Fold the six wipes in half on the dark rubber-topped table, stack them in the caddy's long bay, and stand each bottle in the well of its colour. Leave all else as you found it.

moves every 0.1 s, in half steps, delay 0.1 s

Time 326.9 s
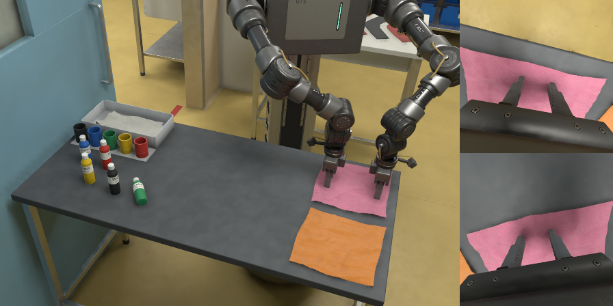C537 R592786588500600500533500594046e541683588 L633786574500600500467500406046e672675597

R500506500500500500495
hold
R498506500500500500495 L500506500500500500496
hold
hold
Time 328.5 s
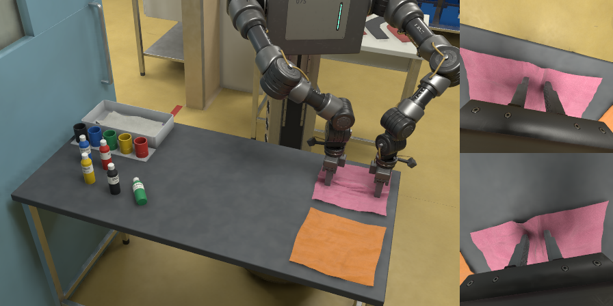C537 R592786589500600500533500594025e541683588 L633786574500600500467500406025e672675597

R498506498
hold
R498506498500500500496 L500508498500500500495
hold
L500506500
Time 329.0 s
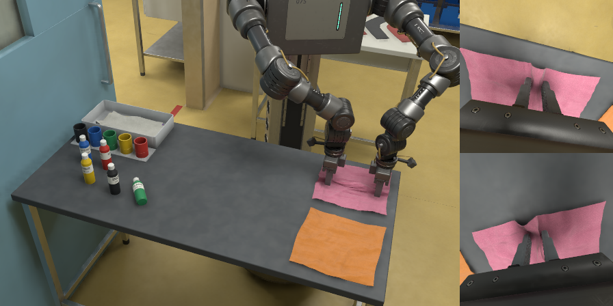C537 R592786588500600500533500594021e541683588 L633786574500600500467500406021e672675597

hold
R498506498500500502495 L500506500500500500496
hold
L500508498
hold
R498506498500500500496 L500506498500500500495
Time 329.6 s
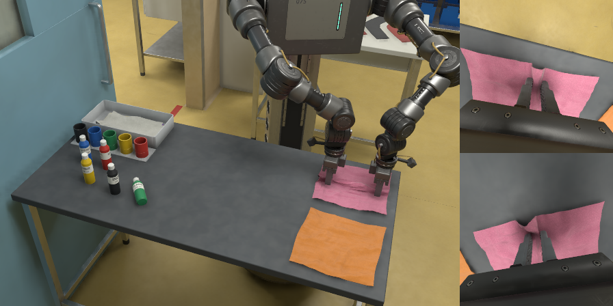C537 R592786588500600500533500594017e542683588 L633786574500600500467500406017e672675597

hold
R498508498
hold
R498506498500500500495 L502508498500500500496
hold
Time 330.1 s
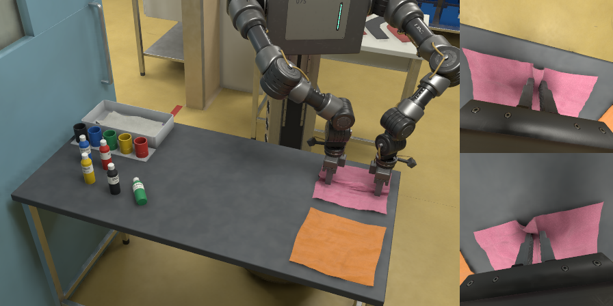C537 R592786588500600500533500594009e541683588 L633786574500600500467500406010e672675597

R498506500
L500506498
R498506500502500500495 L500506498500500500495
R498508500 L500506498500500500495
R498508500
L502508500
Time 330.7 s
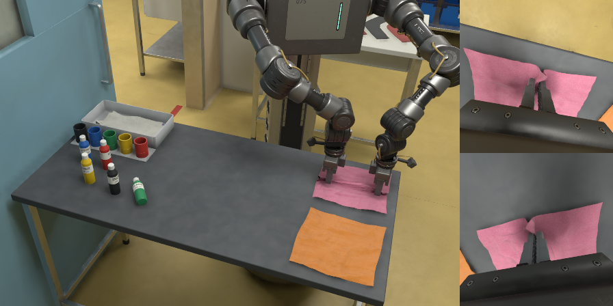C537 R592786588500600500533500594003e541683588 L633786574500600500467500406008e672675597

hold
R498506500500500500490
L502506500
R498508500
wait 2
R498504500 L502502498
R498498500 L502496500
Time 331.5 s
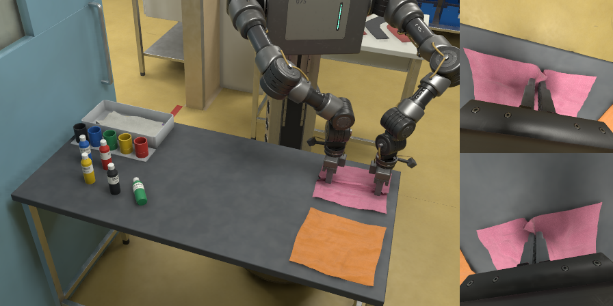C537 R592785588500600500533500595002e541682588 L633786574500600500467500406008e672675597

R498490500 L502488500
R498482502 L500478498
R500474502 L500470498
R498466502 L500464500
R498462500 L500462500
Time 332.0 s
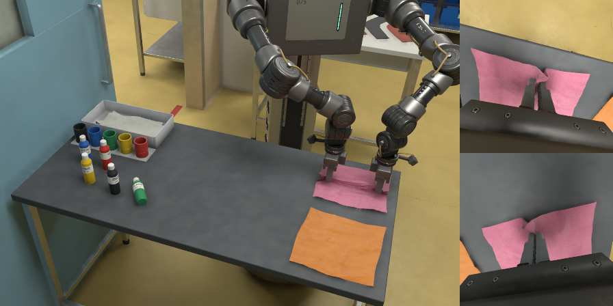C537 R592782588500600500533500595002e540680587 L633782574500600500467500406008e673672597

R498462500 L500462498
R497464495 L499464496
R497464495 L499464496
R497464495 L499464496
R498464498 L499464496
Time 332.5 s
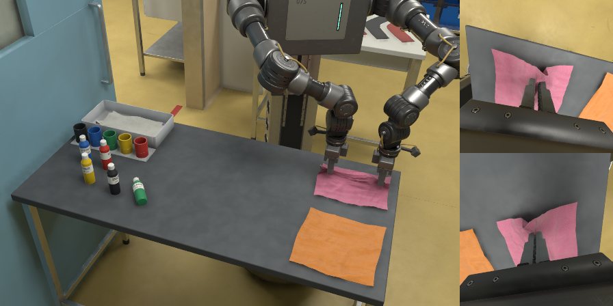C537 R592773588500600500533500594002e538674585 L633773573500600500467500405008e675666597

R498468498 L499468496
R497468495e499472494 L499468494e498472498
R495468493 L499468494
R496466491 L497464493
R496462491 L496460491
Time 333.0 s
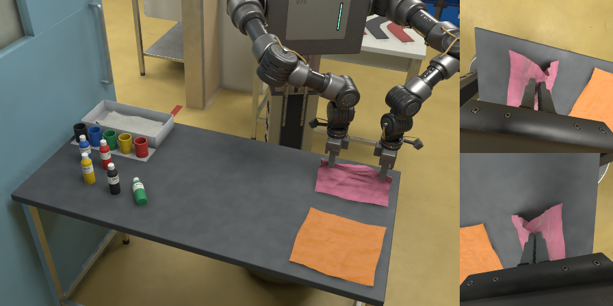C537 R591764586500600500533500595002e537668583 L632764572500600500467500406008e676659596

R496458491 L496458489
R498466498 L499468496
R501482506 L503482507
R505502517 L507502518
R509518526 L509518524
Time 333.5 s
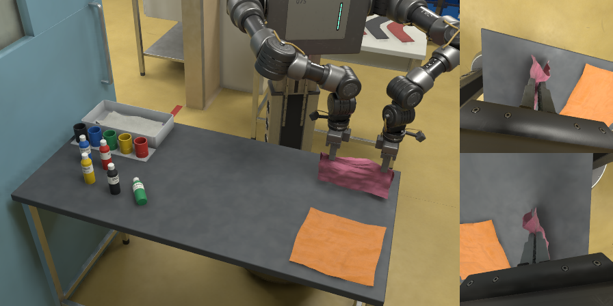C537 R591756585500600500533500594002e536662582 L632756571500600500467500406008e677654596

R511526529 L511526529
R509526526 L511526527
R507524524 L509524524
R506524524 L507524524
R507526524 L507524524
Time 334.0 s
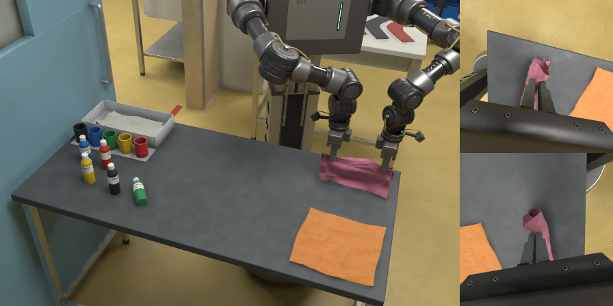C537 R593761591500600500533500594002e539667583 L634762577500600500467500405008e680658598

R507528526 L509526524
R507528524 L509526524
R507526524 L509526524e509516506
R507526524 L509528524e509514506
R507526526 L509526524
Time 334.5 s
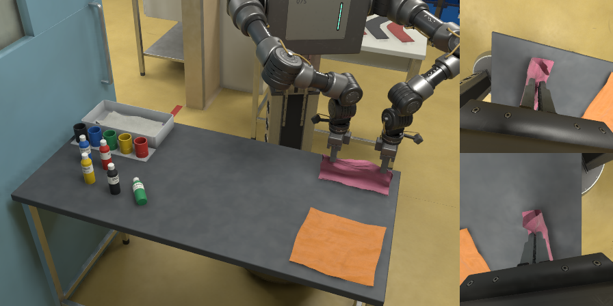C537 R595768597500600500533500594002e542673585 L636768583500600500467500405008e683662600

R507526526 L507526524
R507526526e518514510 L509526524
R507526526e522518513 L509526524
R507524524 L509524524
R507524524 L509524524
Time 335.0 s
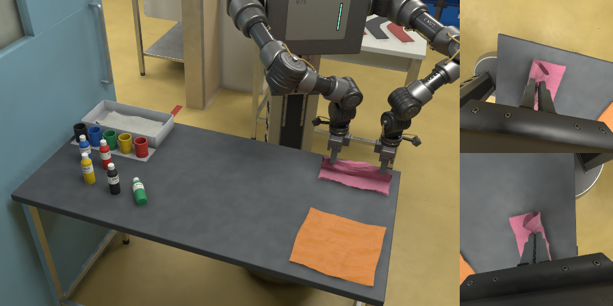C537 R597775603500600500533500595002e546677588 L638775589500600500467500406008e685667601

R507526526 L509524526
R509524528 L509522526
R509522528 L511522529
R509520528 L510520531
R509518528 L511518529
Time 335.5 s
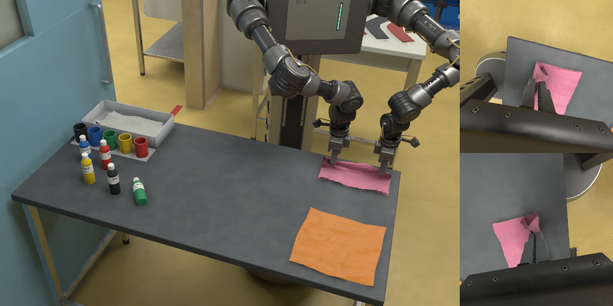C537 R599781610500600500533500595002e549683591 L640780595500600500467500406008e687672604

R509516528 L509516526
R507512524 L507512524
R504508519 L507508518e514516513
R503508515 L506506513e513520515
hold
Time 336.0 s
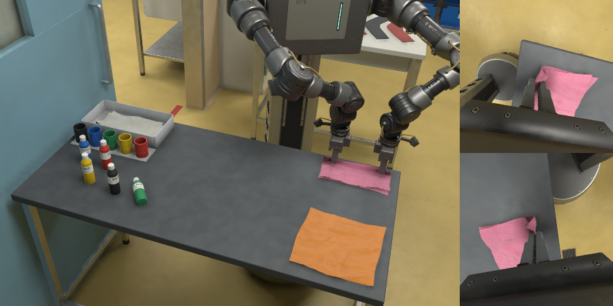C537 R601784616500600500533500595002e552687595 L643784602500600500467500405008e691677607

hold
hold
R496494499502500500500 L498492498
R493486495502498500500 L496484497500498500500
R488474487502494500500 L493472495500494500500
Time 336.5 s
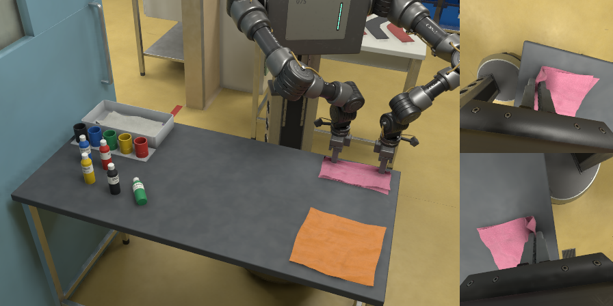C537 R601783616500600500532500595002e552686594 L643784602500600500467500405008e691676607

R484464480500492502500 L489462492500492500500
R481452474500490502500e484454476 L486452487500490500500
R477448471500490500500e479450473 L484448489502490498500
R476446469500488500500 L480446486500488498500
R473446470502488500500 L478446487500488500500
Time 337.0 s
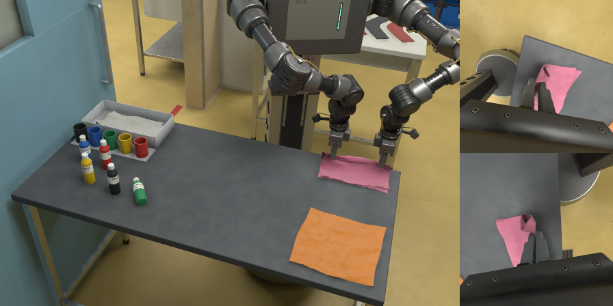C537 R597773611500600500525500597002e547676588 L640773600500600500475500403008e690669605

R471446470502488502500 L476446487500488500500
R469446471500488502500 L474446489500488500500
R469448471500488500500 L472448488500488500500
R465450471500488500500e461448480 L470448488500488500500
R465450471500488500500e471436484 L468450487500488498500
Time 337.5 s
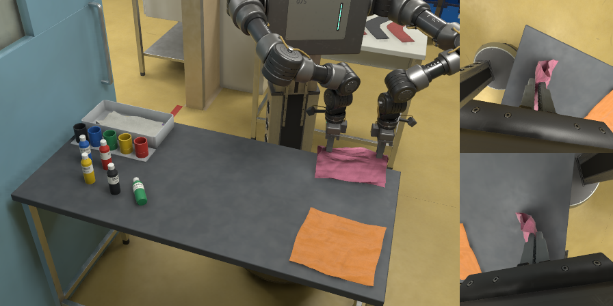C537 R590760603500600500515500599002e538665583 L633760597500600500485500401008e686661601

R463450470500488502500e472432486 L466452487502488498500
R463452470502488502500e465438489 L465452489502490500500e469460484
R463454470502488500500 L465452489500490500500
R461454470500488500500 L464452489500488500500
R459456469500488500500 L462456488500488500500
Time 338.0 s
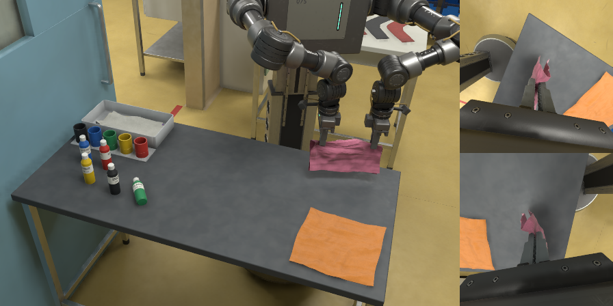C537 R582749597500600501506499600002e531652580 L626749594500600500494500400008e680653598

R459454469500488500500 L460454486500488500500
R461454470500488500500 L460454486500488500500e464454489
R461456472500488502500 L462456488500488500500e455444491
R461458472500490502500 L461456490500490500500e456448493
R462460474500490502500 L463460491500490500500
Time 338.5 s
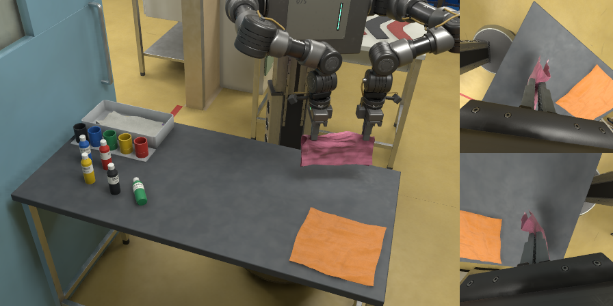C537 R573738589500600500496500600002e519643579 L616738591500600500505500400008e671643595

R468466477500490500500 L467466491500490500500
R477476483500492500500 L477476491
R484482487 L485482495500496500500
R493490493 L492490498
hold
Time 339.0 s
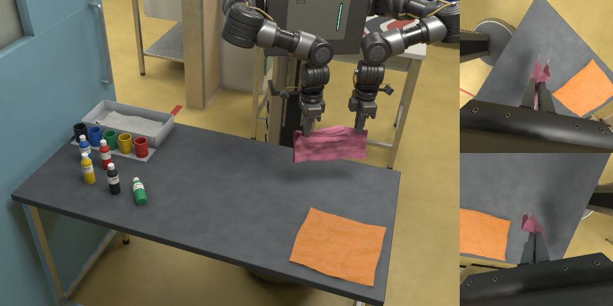C537 R565730584500600500489500599002e510636580 L609730589500600500512500401008e664636594

hold
R500500500500498500500
hold
hold
L500500500
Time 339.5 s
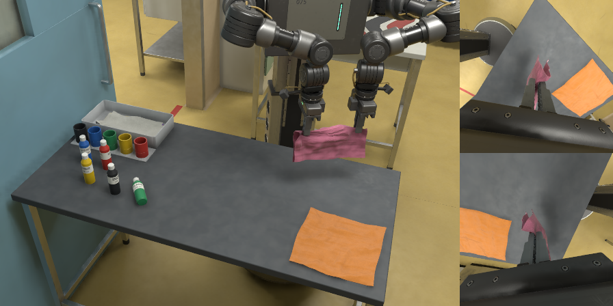C537 R565730583500600500488500599002e510636580 L608730589500600500512500401008e664636594

hold
B500500498
B500500492
B499500484
B498500475
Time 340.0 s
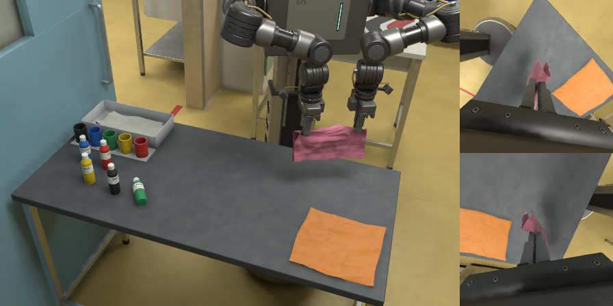C537 R564730584500600500490500599002e508636582 L607730588500600500510500401008e661636592

R496500501 L496498499 B498500468
L496498501 B498500460
R496500501 B497500454
B497500448
B497500442
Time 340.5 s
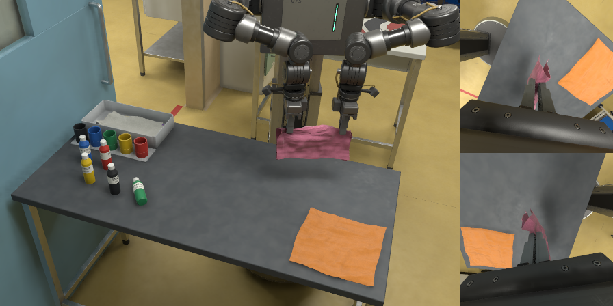C537 R550730587500600500502500600002e495636591 L593730586500600500498500400008e649636584

B496500435
R498498502500502500500 L498500500 B495500431
B495500427
B496500423
R500500502 B496500420
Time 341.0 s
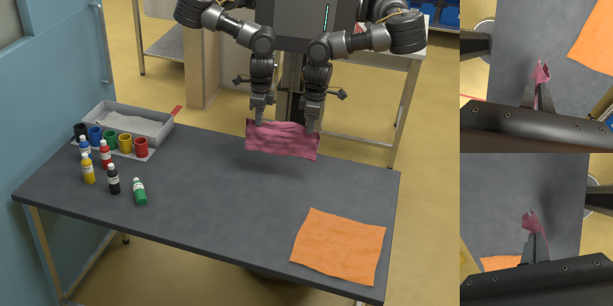C537 R524730599500600501526500596002e471636616 L566730587500600500474500403008e619636571

B495500419
B495500417
B495500416
B495500415
L500498502 B494500415
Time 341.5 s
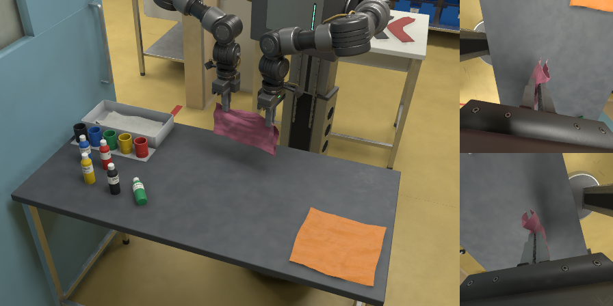C537 R497730621500600500554500584002e452636653 L533730597500600500446501416008e580636566

B495500416
B495500419
L502500500 B495500422
B495500426
B496500430
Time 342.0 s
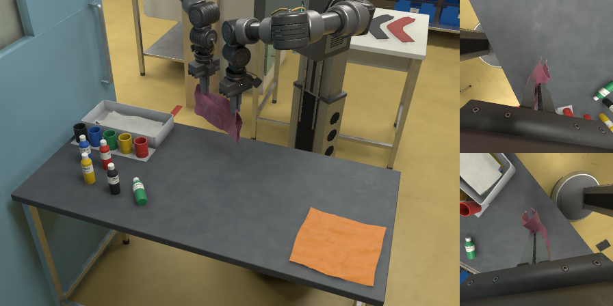C537 R478730651500600500577499563002e445636695 L505730617500600500423501436008e540636574

B496500434
B496500439
B497500446
B497500453
L503500496 B497500460
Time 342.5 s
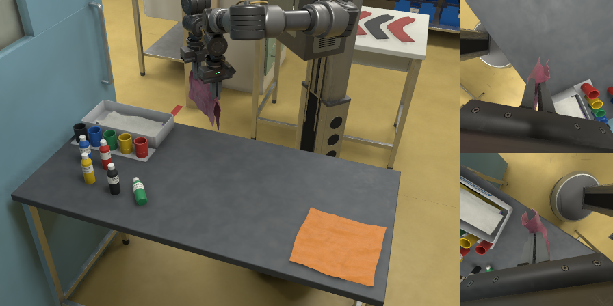C537 R470730677500600500590500543002e448636728 L489730638500600500410500456008e512636587

R500500498502500500500 B498500467
B499500474
R500500498 B499500482
L501500496 B499500490
R500500498 B501500497
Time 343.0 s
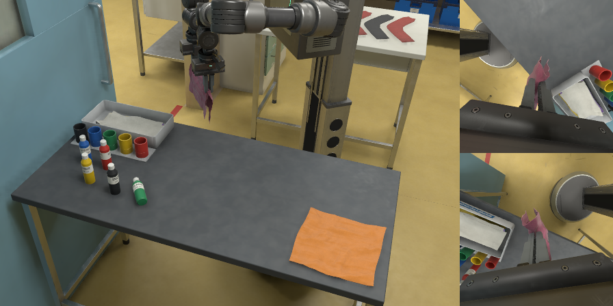C537 R468730690500600501594499533002e453636743 L483730649500600500406500467008e500636596

B510500500
B523500500
B536500501
B547500502
B554500501
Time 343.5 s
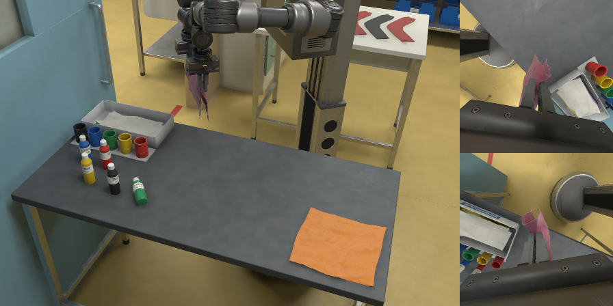C537 R461729689500600501595500532002e445636741 L475729647500600500405500468008e490636594

B559500501
B559500500
B557500500
B549500499
B539500499
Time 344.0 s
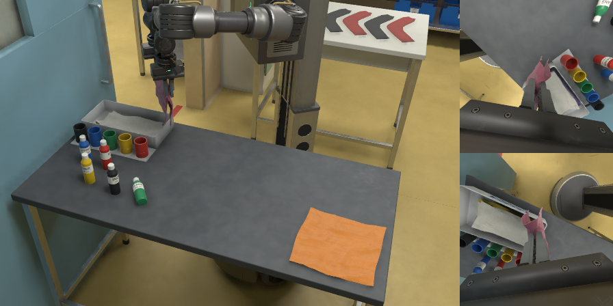C537 R428730679501600501595499532002e411636731 L442730637500600500405501468008e457636584

B529500499
B516500500
hold
hold
hold
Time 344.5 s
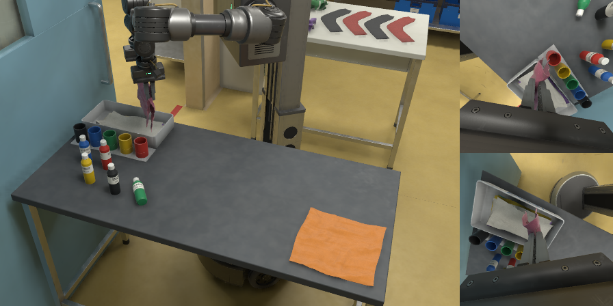C537 R418730675501600501595499532002e403636729 L432730634501600500405501468008e449636581

hold
hold
hold
hold
hold
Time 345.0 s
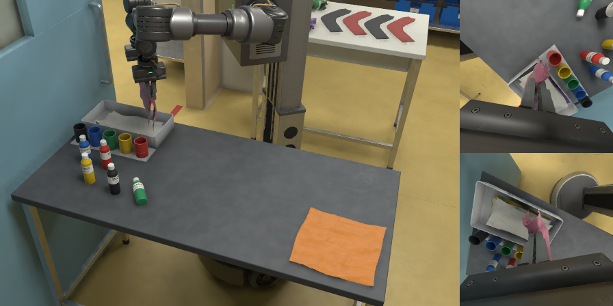C537 R418730676501600501595499532002e404636729 L432730635501600500405501468008e449636582

hold
hold
hold
hold
R490500498500494500500 L500500502500494500500
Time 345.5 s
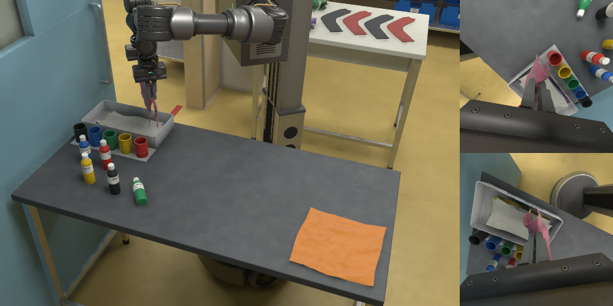C537 R418730676500600501595499532002e404636729 L432730635500600500405500468008e449636582

R480498498500488500500 L499498504500488500500
R464498497500478500500 L494498509500478500500
R452500495500472500500 L490500510500472500500
R444500493500468500500 L489502514500468500500e494490519
R445500491500468502500 L489500514500468500500e493482523
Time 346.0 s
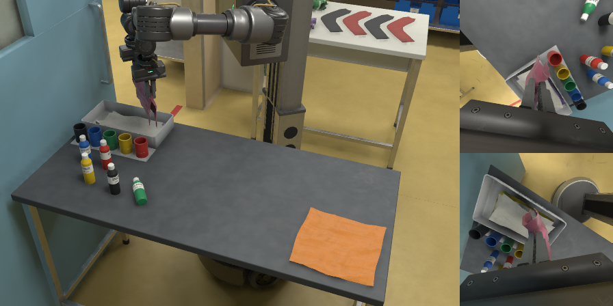C537 R412730675501600501590499544002e404636729 L431730636500600500410500456008e448637583

R447500489500466502500 L489498516500466500500e493484523
R447500488500466502500 L490500518500466500500
R448502486500466500500 L490504518500466500500
R448502484500466500500 L486502520500466500500
R448504484500466500500 L484504521500466500500
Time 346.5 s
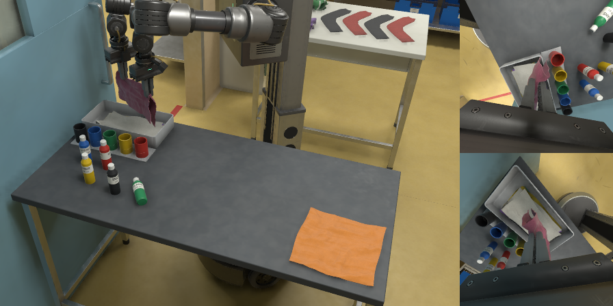C537 R399730672501600501574499567002e404635727 L428730640500600500426500432008e446635588

R451504482500466502500 L484504521500468500500
R453504482498466502500 L484504521500468500500
R454504483498466502500 L483504523500468500500
R455506481500466502500 L481506525500466500500
R457506481500468502500 L481508525500468500500
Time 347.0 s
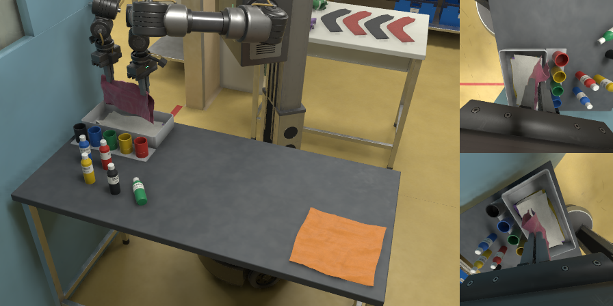C537 R387731668501600500551500586002e406636721 L424731646500600500449501414008e444638593

R467506483500474500500 L482506519500474502500
R476502487500482500500 L487504512500482502500
R489502494 L495500507
R496498497500496502500 L499500504500496500500
hold
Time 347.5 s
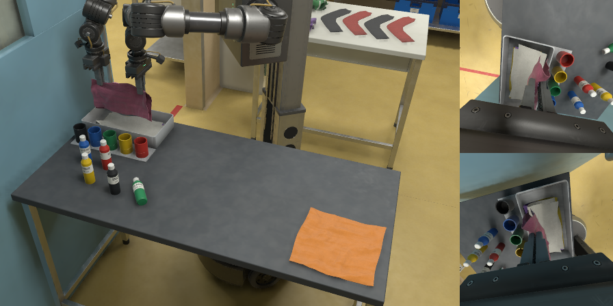C537 R379732664501600500534500594002e408638714 L420732650500600500466500406008e442640598

L502500500
hold
hold
hold
hold
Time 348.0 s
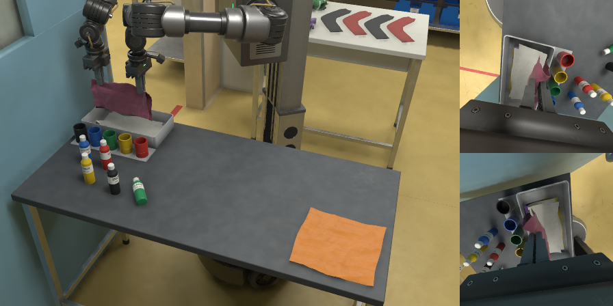C537 R379732664500600500533500594002e408637714 L420732650500600500467500406008e442641598

hold
hold
hold
R498502498 L499502496
R499504494 L499504494
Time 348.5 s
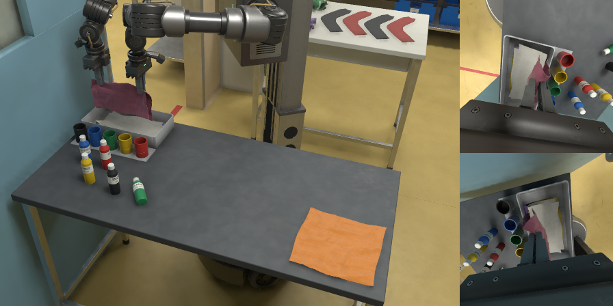C537 R379732664500600500533500594002e408637714 L420732650500600500467500406008e442641598

R498508489 L498506489
R497508485 L497508485
R493510482 L496510481e504496493
R494512478 L494512478e504498491
R493518476 L493514476e503506484
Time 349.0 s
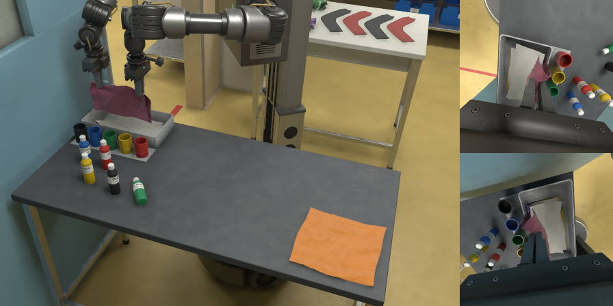C537 R379734661500600500533500594002e409640711 L420734647500600500467500406008e443641596

R491518474 L493518474
R491522474 L491522474
R493526474 L493524476
R492526478 L492526478
R493530482 L493530482
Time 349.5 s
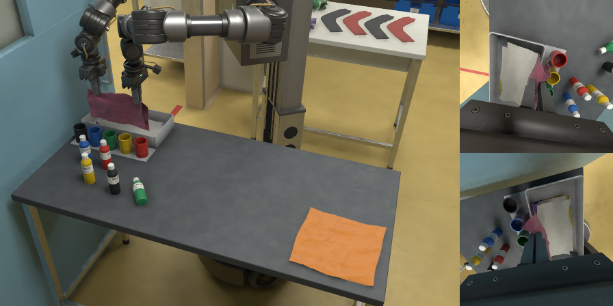C537 R377739655500600500533500594002e412646702 L417739641500600500467500406008e443644592

R495530493 L498532491
R499532504e498536500 L502532502
R504530513e489532514 L506528513
R508528522 L508526522
R507524526 L509526524
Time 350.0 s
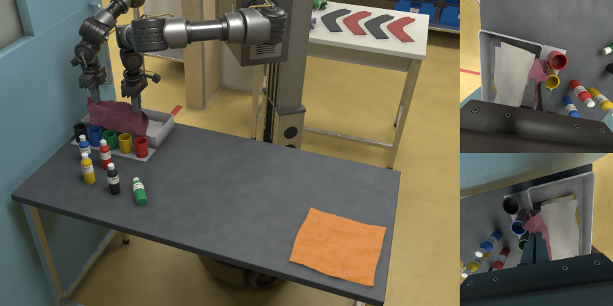C537 R376747654500600500533500594002e413654699 L417747639500600500467500406008e443650592

R509526524 L509526524
R510526522 L509524524
R508526522 L510526522
R507524524 L510526522
R507526524 L509526524
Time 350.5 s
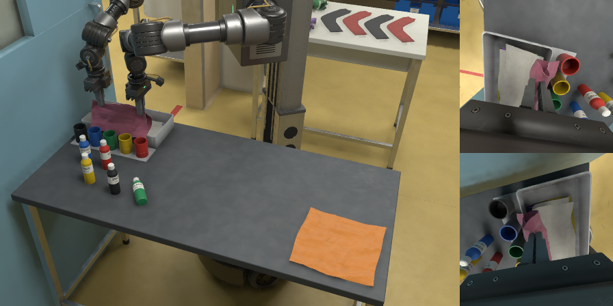C537 R378754660500600500533500594002e409657707 L419754646500600500467500406008e441656597

R509526524 L509524524
R509526524 L507524524
R507524524 L510526522e495512524
R507524524 L510526522e495514526
R507526524 L507524524
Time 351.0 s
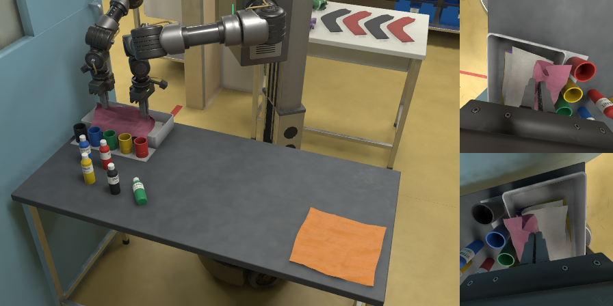C537 R380760666500600500533500594002e407660714 L421760652500600500467500406008e440661603

R507526524 L507524524
R509526524 L510526522
R509524524 L510526522500502500500
R509526524 L510524522
R507526524 L509524524
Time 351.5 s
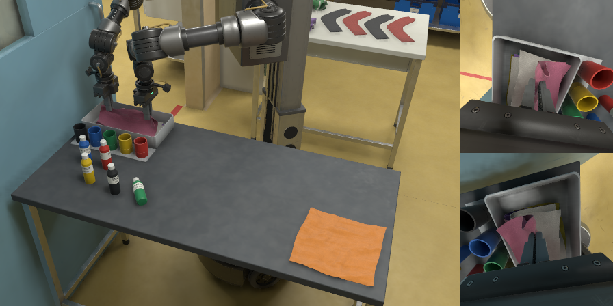C537 R382766671500600500533500594002e405663718 L423766657500600500467500406008e440665607

R507524524 L509524524
R507522524 L509524524
R509522526 L511522527
R511522527 L511520527
R509518526 L509518524
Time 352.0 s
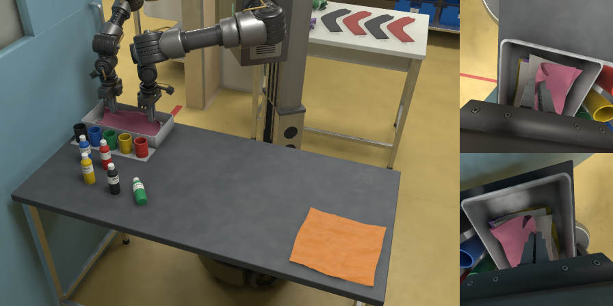C537 R384772677500600500533500594002e404666723 L425772663500600500466500406008e440670613

R507514524 L508514522
R506510520 L506510520
R505510515 L507510516
R504508511 L506508513e504520509
R504504509 L504506509e505524505
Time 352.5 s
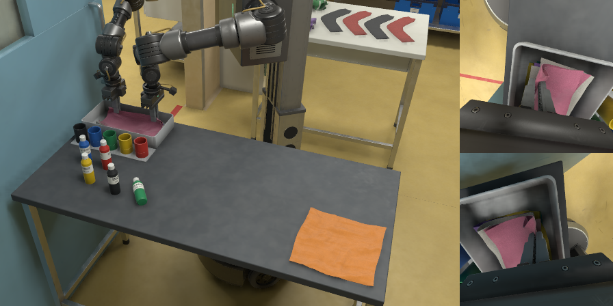C537 R386776683500600500533500594002e403669729 L427776669500600500466500406008e440675618

L503502505
R502502502
hold
R500500500
hold
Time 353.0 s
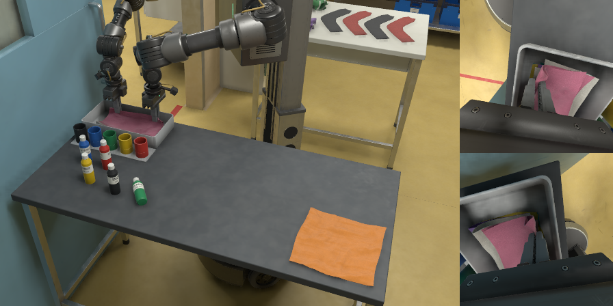C537 R387776684500600500533500594002e403669730 L428776670500600500466500406008e441677618

R500498500500500500516 L500500498498500500510
hold
hold
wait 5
R502498502 L501496504
R502494509 L504494509
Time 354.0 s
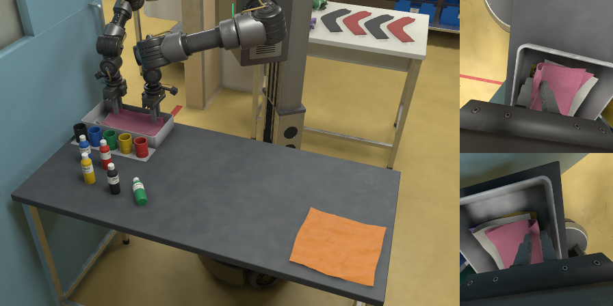C537 R387776684500600500533500594018e403669730 L428776669500600499466499406018e441677619

R504488513 L506490513500498498500
R505484515 L506486513
R506482511 L504482513
R502480509 L504480509
R503476505 L503476507
